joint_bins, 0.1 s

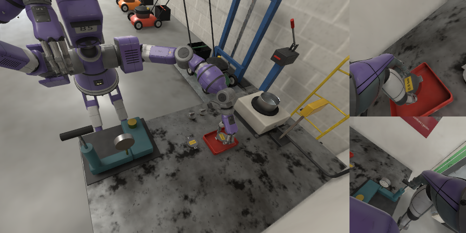R joints 170 30 -70 95 -73 115 -108, 372 -72 445, -6 0 -100, 100 0 -6, 96, tips 15 -12 123, 21 106 124, 4 106 125, -13 107 122. L joints -38 128 42 49 134 -41 -21, 654 492 60, -1 0 -100, -100 3 1, 48, tips 16 -15 124, 24 -78 125, 6 -77 125, -10 -43 56. Torso joints 356. Camera 931 -7 753, -54 36 -76, 44 89 10

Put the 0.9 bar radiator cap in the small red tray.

128 128 128 128 128 128 128 255 128 128 128 128 128 128 128 128 128 128 128 128 125 127 129 129 128 131 127 87 128 128 128 129 127 128 128 128 128 128 128 128 128
